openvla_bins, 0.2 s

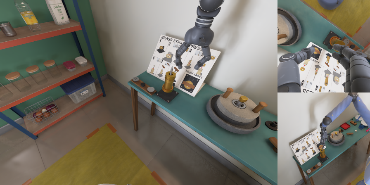R 254 -140 582, 0 70 71, -96 -19 19, 57, tips 0 -40 176, 15 39 178, -15 39 178. Camera 570, -1 -71 -71

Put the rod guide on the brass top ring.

164 151 132 128 128 128 80 128 125 128 128 132 128 128 132 128
